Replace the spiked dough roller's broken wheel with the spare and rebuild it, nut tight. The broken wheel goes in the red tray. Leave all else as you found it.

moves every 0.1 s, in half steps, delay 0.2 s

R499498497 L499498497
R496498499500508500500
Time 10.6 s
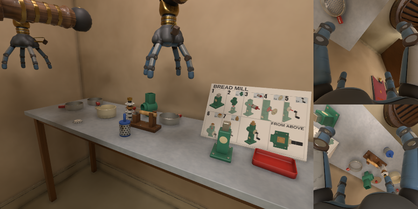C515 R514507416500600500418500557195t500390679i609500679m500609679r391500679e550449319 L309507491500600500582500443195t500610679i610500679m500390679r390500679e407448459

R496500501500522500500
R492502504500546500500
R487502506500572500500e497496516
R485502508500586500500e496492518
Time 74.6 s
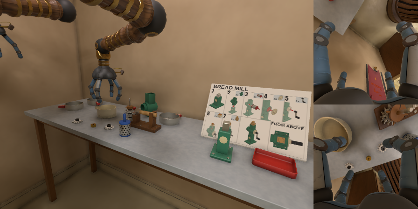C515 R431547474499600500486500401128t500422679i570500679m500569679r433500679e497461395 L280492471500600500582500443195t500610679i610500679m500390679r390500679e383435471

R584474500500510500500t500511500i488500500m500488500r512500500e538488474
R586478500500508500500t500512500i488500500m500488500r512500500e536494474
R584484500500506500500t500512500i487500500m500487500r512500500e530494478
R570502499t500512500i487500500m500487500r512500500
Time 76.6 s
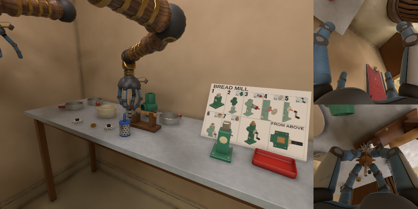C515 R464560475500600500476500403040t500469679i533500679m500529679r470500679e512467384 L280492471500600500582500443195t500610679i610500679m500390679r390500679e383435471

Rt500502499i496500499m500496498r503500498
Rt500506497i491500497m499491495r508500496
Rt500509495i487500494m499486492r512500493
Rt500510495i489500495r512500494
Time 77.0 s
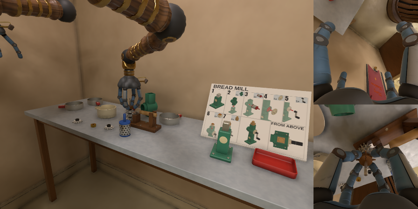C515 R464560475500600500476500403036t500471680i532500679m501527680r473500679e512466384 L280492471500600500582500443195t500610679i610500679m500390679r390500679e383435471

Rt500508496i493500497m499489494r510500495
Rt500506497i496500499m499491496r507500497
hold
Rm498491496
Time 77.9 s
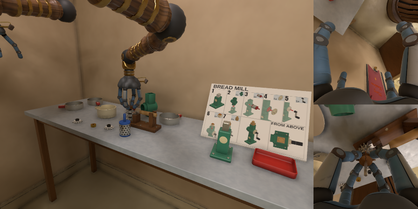C515 R464560475500600500476500403035t500472679i528500678m501526679r474500678e512467384 L280492471500600500582500443195t500610679i610500679m500390679r390500679e383435471

R499438496
R501432496e501466503
R504436495e502464501
R519442485500502500500e514470490
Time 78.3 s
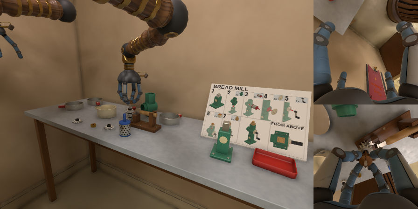C515 R464550475500600500476500403035t500472679i528500678m500526679r474500678e513462384 L280492471500600500582500443195t500610679i610500679m500390679r390500679e383435471

R540452473500504500500e529474476
R568460457497506501500m497490495r508500496e545482458
R590466443497508501500m497491496e558482439
R601478436500512500500t500507497i494500497m497489495r509500496e563488428
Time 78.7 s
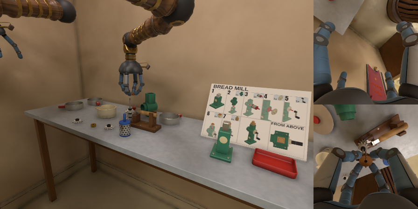C515 R467539473500600501475501403035t500472679i528500678m500526679r474500678e518454380 L280492471500600500582500443195t500610679i610500679m500390679r390500679e383435471

R601482436500516500500i495500497m498490495r508500496e557492428
R601486436499520502500t500506497i496500498m498491496e550494430
R601492436497522501500t500507497i495500498m498490495r509501496e547498427
R602490436498522499500t500508496i494499497m498488494r511501495e543496426
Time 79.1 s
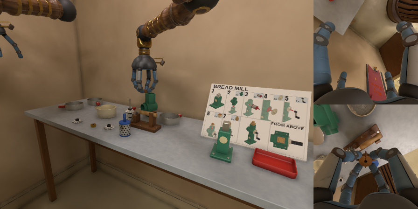C515 R490532459500600501466501406035t500472679i528500677m500526679r473499678e532450363 L281492471500600500582500443195t500610679i610500679m500390679r390500679e383434471

R603496434498524499500t500509496i492499497m498487494r512501495e538498428
R604502432498526499500t500506497i497499499m498491496r508501497e533506429
R603500434500526500500e530502428
R603504434500526500500e526500426
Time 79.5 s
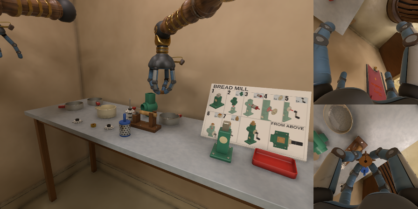C515 R512531445500600500450500413034t500472679i528500677m500526678r474500678e542449345 L280492471500600500582500443195t500610679i610500679m500390679r390500679e382435471

R603504434498524499500e521506435
R602506436498524499500e517508440
R602510436501526498500e514508444
R601512436501526498500e511510445
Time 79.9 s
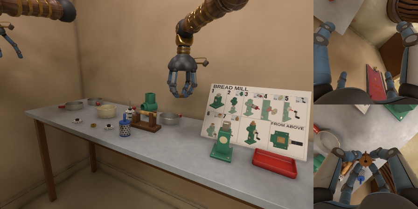C515 R535531431499600500434500425035t500472679i528500677m500526679r473500679e549449327 L280492471500600500582500443195t500610679i610500679m500390679r390500679e382435471

R601514436500526500500e508508448
R600514438500524500500e506506456
R599520435499524497500e505516459
R598522437499526497500e503516465
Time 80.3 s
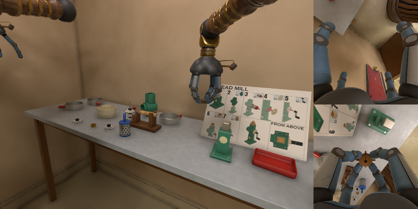C515 R555534419500600500422500438035t500472679i528500677m500526679r473500679e551450313 L280492471500600500582500443195t500610679i610500679m500390679r390500679e382435471

R598526437500526500500t500507497r509500496e501520471
R597530439500524500500e500526475
R597534441501524498500e499526483
R592542441499524497500t500508496i495500498m498489495r510501495e499530496
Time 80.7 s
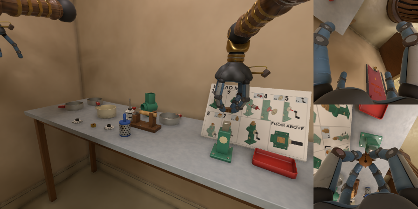C515 R578539404499600500411499454035t500472679i528500677m500526679r473500679e552454303 L281492471500600500582500443195t500610679i610500679m500390679r390500679e382435471

R588550442499522497500t500509496i493500497m498488494r512501494e499534504
R582560447501520498500m498487494e498540508
R576568453501516496500e498544520
R558576464499512496500i493499497e494550525
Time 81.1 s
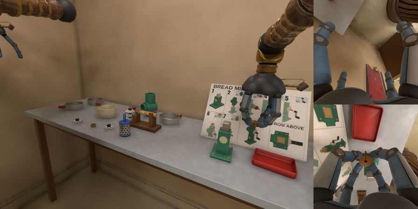C515 R602550389499600500404499473034t500472678i528500677m500526679r474500678e552460300 L281492471500600500582500443195t500610679i610500679m500390679r390500679e382435471

R537576476499510497500e492548531
R517562487501506498500
R505538497501504498500
R498516499
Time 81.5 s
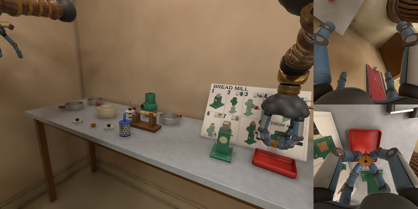C515 R616566381499600500401499484034t500472678i528500677m500526679r474500678e551470303 L281492471500600500582500443195t500610679i610500679m500390679r390500679e382435471

R496502501t500506497i498500499m498491496r508501496
hold
R496496501501500498500
hold
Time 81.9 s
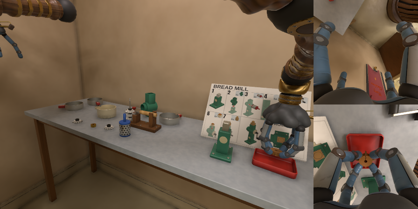C515 R617572380499600500401499486034t500472678i528500677m500526679r474500678e550474304 L281491471500600500582500443195t500610679i610500679m500390679r390500679e382435471

hold
R498498499
hold
R498504499
R503514499
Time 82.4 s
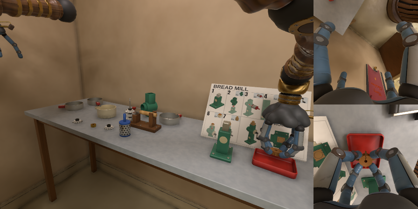C515 R617572380500600500401500486035t500472678i528500677m500526679r474500678e550473304 L281491471500600500582500443195t500610679i610500679m500390679r390500679e382435471

R504528499
R504538499
R503538499
R499532497
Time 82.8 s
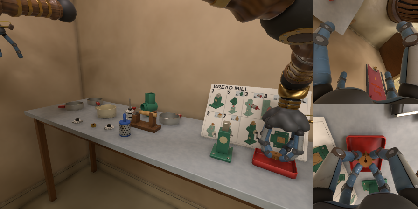C515 R618577380500600500401500486035t500472678i528500677m500526679r474500678e550476306 L281491471500600500582500443195t500610679i610500679m500390679r390500679e382435471

R497518497t500503498i499500499m499495498r504500498
R496506499t500500501i499500500m500499500r501500500
Rt500499500i501500500m500501500r499500500
Rt500499500i502500500m500502500r498500500
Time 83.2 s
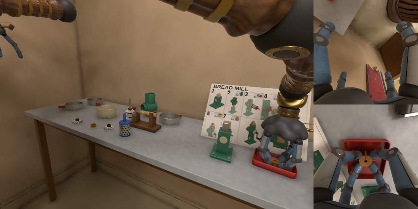C515 R619583380500600500401500486035t500472678i529500677m500526679r473500678e549481308 L281491471500600500582500443195t500610679i610500679m500390679r390500679e382435471

Rt500498500i503500500m500502500r498500500
Rt500497500i503500500m500503500r497500500
Rt500496500m500505500r497500500
Rt500495500i500500499
Ri499500500m499504500
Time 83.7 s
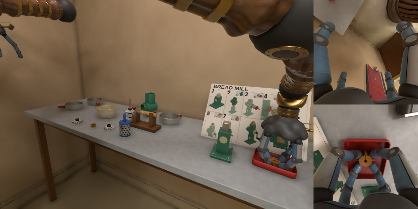C515 R619583380500600500401500486039t500470679i531500678m500528679r471500679e549481309 L281492471500600500582500443195t500610679i610500679m500390679r390500679e382435471

Rt500497500m499503500
hold
Rt500499500m500500501
Rm500499500
Rt500501500
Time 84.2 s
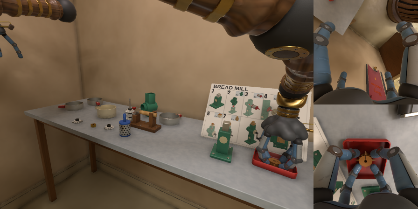C515 R619583380500600500401500486048t500465678i531500678m500533679r469500678e549481308 L281491471500600500582500443195t500610679i610500679m500390679r390500679e382435471

Rt500502500m501498500
hold
R497494497e501496515
R499480497e502482507
R498460499i501500500m500502500r498500500e506478502
R496438499i502500501m500503500
R496420501t500497500i505500501m500505500r496500500
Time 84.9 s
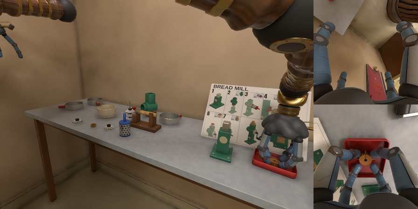C515 R619581380500600500401500486045t500467678i531500678m500531679r468500678e549479308 L281492471500600500582500443195t500610679i610500679m500390679r390500679e382435471

R489412503t500494500i508500501m500507500r493500500
R477408507e508450488
R448410519e508442482
R419418529499498502500
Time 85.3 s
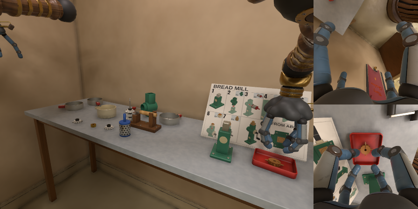C515 R617564381500600501401501486054t500463678i537500679m500537679r463500678e551471303 L281491471500600500582500443195t500610679i610500679m500390679r390500679e382435471

R400432535
R393442539499498502500e501468492
R386456541499498502500e502472507
R385464543499498502500e502476513
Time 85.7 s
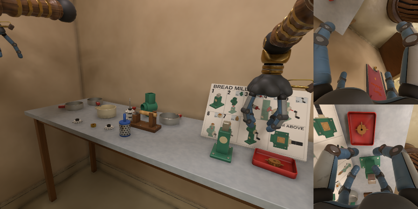C515 R599547388501600500401501485059t500461678i540500679m500539679r461500679e552459296 L281491471500600500582500443195t500610679i610500679m500390679r390500679e382435471

R383472544499496502500e500486519
R382474546e500486532
R381478544499496504500e500490534
R381480544501494504500e499492542
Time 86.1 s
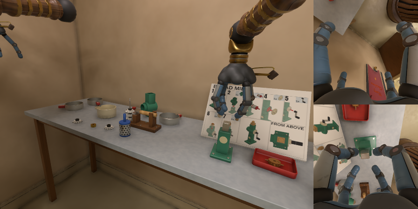C515 R574539397502600500401501483059t500461678i540500679m500539679r461500679e552452296 L281491471500600500582500443195t500610679i610500679m500390679r390500679e383435471

R382484546501496503500e499498550
R380486546499496502500e497498554
R381490544499496502500e496498560
R381494544499496502500e493502569
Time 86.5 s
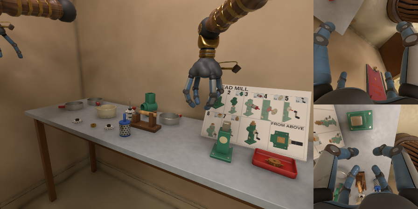C515 R552536406501600500402501480059t500461678i540500679m500539679r461500679e552449303 L281492471500600500582500443195t500610679i610500679m500390679r390500679e383435471

R382492546501494503500e490500570
R381494544e488504578
R382496542500496500500e482508582
R383500542500496500500e479508586
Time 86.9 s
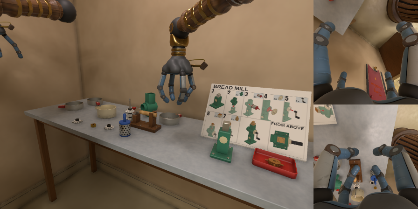C515 R522534418500600500403500476059t500461678i540500679m500539679r460500679e551448317 L280492471500600500582500443195t500610679i610500679m500390679r390500679e383435471

R382504542499496502500e473514590
R383500542501494503500e466506594
R382506540e462514593
R383504542500496500500e458510592
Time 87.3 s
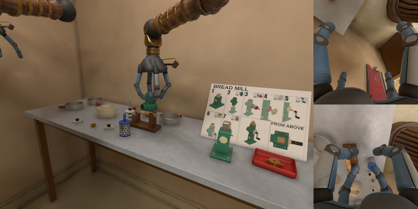C515 R496534428500600500404500474059t500461678i540500679m500539679r460500679e546449335 L280492471500600500582500443195t500610679i610500679m500390679r390500679e383435471

R383508542500496500500e451512593
R384512540502494501500e446516590
R386510541e440518588
R386514541501496503500e431520589
